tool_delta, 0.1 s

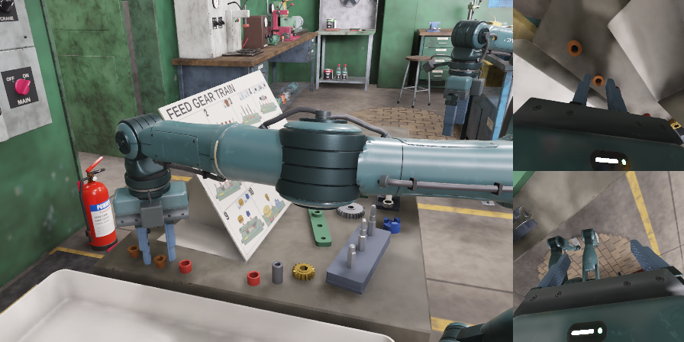R 478 286 941, 0 100 0, 61 0 79, 110. L -174 389 566, 0 100 0, 98 0 22, 29. Base. Camera 1274, -1 39 92, 100 2 0

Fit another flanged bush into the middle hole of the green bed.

L500500500500500500471 B500500500
